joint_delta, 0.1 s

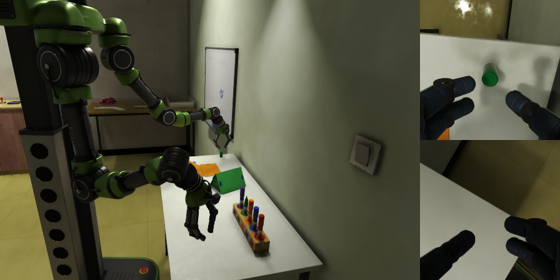R joints 25 -2 121 31 -92 110, 482 -365 937, 18 -23 -96, -68 -73 5, 29, tips 0 -23 146, 12 22 146, -12 23 147. L joints 39 32 59 20 -56 147, 599 596 840, 0 0 -100, 98 21 0, 29, tips 0 24 145, 12 -22 146, -12 -22 146. Torso joints 654. Base. Camera 469 -1006 1458, 3 94 -34, 100 -2 3

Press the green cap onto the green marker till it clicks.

R586424573515527458499t500500500i500500500m500501500 L499505483501511497501t500500501i500500500m500500500 B500500500
